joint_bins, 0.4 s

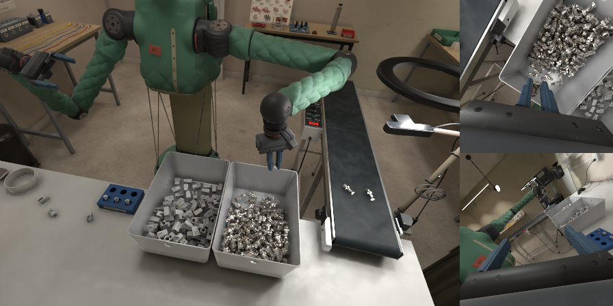R joints 19 32 9 133 -62 79 -6, 527 -211 391, -1 100 -7, 92 -2 -39, 110. L joints 74 85 -71 118 -102 93 56, 623 581 236, 12 17 -98, 41 -91 -10, 17. Torso joints 630. Base. Camera 1195 532 822, -70 -13 -70, -22 97 5

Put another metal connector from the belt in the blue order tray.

128 128 128 128 128 128 128 255 123 106 131 150 104 125 181 0 128 128 128 128
